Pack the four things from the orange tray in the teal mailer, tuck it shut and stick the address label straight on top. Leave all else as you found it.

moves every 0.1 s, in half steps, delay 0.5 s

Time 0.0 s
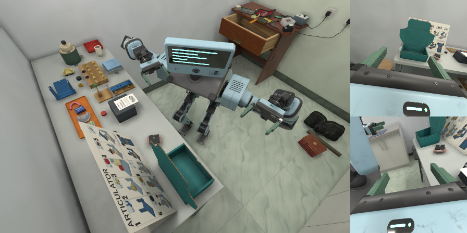C553 R479659431556530423418504442110e414668539 L582643349424507435436507576110e667702398

hold
R500498500 L500498500
R500490502e503488505 L502490502e500492500
R502480502e505474507 L502480502e500484500
R502472502e507464507 L502472502e500474502
R500468500500500500500e507456509 L502468502e501468504
R500460500e509448510 L500460500e503458507
R502452500e511442510 L500452500e503450505
R502450502e511444508 L500450500500500500500e502450502
R500456500e507448507 L500454500e503454505
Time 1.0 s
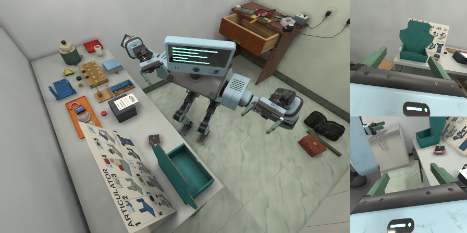C553 R479657431556530423418504442110e415665539 L582641349424507436436507576110e667699398

R498458500e507448507 L500456502e503456507
R500460500e507448507 L500460500e503458507
R500456500e507448507 L500456500e505454507
R500460500e507450505 L500460500e505456507
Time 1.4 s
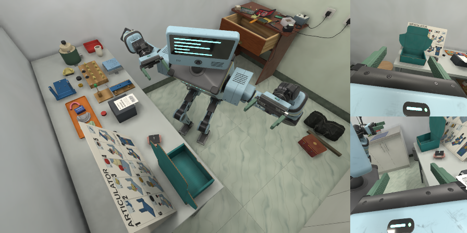C553 R480648432556530423418503442110e417654541 L582632350424507436436508576110e667690399

R500460500e505452505 L500462500e503458505
R500458498e505450505 L500458500e503456505
R500460498e505452505 L500460500e503458505
R498462500e505456505 L500462498e503460505
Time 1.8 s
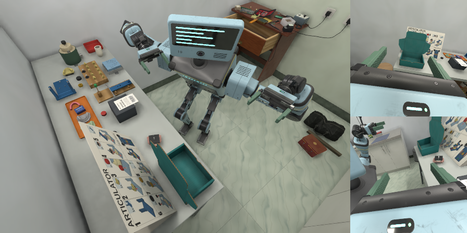C553 R480638432556530423418503442110e419642543 L582622350424507436436507577110e668680400

R498464500e505458505 L500464498e503462505
R500464500e504458503 L500462500e501462504
R500460500e504456503 L500460500e502458502
R500460500e506454503 L500460500e501458504
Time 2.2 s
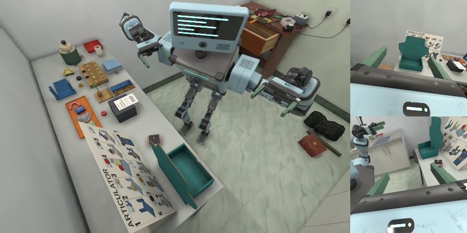C553 R480627432556530423418503442110e420628544 L582611350424507436436508576110e669667401

R500458500e506454503 L498460500e501456504
R500458500e506456503 L500458500e502456502
R500460500e504458503 L500460500e502460502
R500460500e504458503 L500460500e502460502
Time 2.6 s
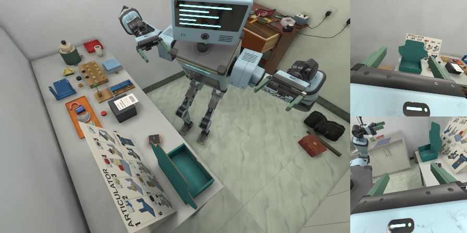C553 R479620432556530423418504442110e421621545 L582604350424507436436507577110e669661402

R500460498e504456503 L500460500e502458502
R500462500e504456503 L500460500e501460504
R500458500e506454503 L500458500e501458504
R498458500e506454503 L500458500e503456505
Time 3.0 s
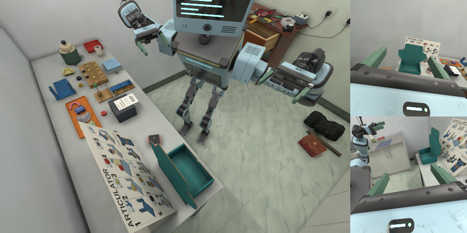C553 R479610432556530423418504442110e422609545 L582594350424507436436507576110e670648403

R498458500e506456503 L500458500e503456505
R500460500e504458503 L500462500e501460504
R500464500e504456503 L500462500e501462504
R500464500e503452505 L498464498e501462504
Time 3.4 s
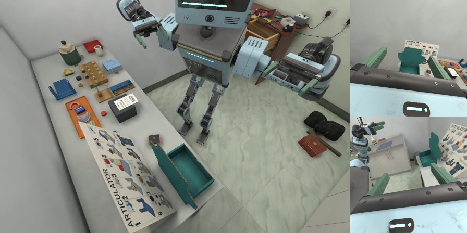C553 R480601432556530423419504442110e423599546 L582585350424507436436507576110e670639403

R500468498e504452503 L498468498e501466504
R500476498e504462503 L500478498e501474504
R498488498e502476500 L500488498e502484502
L498496498e500496500
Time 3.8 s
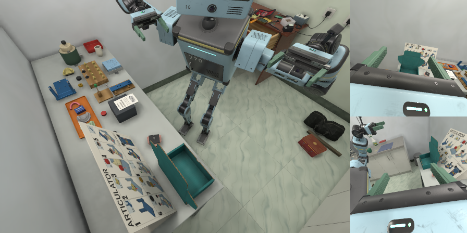C553 R479592432556530423419504442110e424589546 L582576350424507436436507577110e671630404

L498498500
R500498500
hold
hold
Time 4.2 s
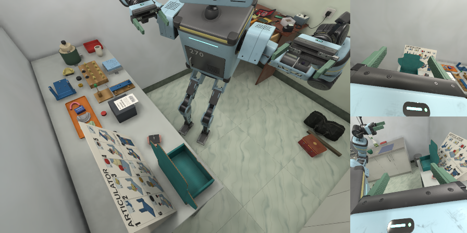C553 R479586431556530423419503442110e425582547 L582570349424507436436508576110e671624404

hold
hold
L498502500500500498500
L496506501503502496500
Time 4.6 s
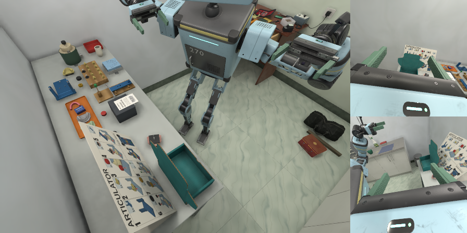C553 R479586431556530423419504442110e425581547 L582570349424507436436507577110e671624404

R500500500 L492510501505502497500
L489514502505502495500e495498493
L485520504505504493500e493502491
L483524503506506491500e495498493
L483528503508506489500e495494493
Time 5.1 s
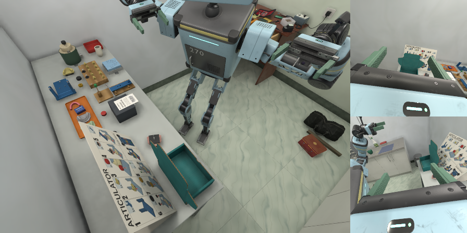C553 R479586431556530423418504442110e425581547 L582570349424508436436508577110e671624404

L483530505508506487500e493494491
L481534507508506487500e495492493
L479538507509508485500e495490493
L480542509511508484500e495490493
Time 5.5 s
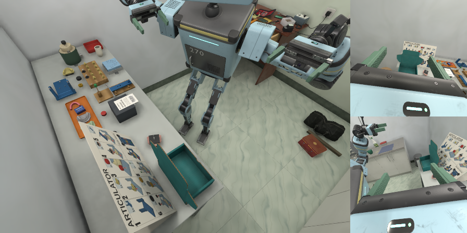C553 R479586431556530423418504442110e425581547 L579574349423514438439508579110e670623403

L482542511511508482500e493490491
L482544513511508482500e493490491
L484546513511510482500e495490493
L487548516512510480500e499490496
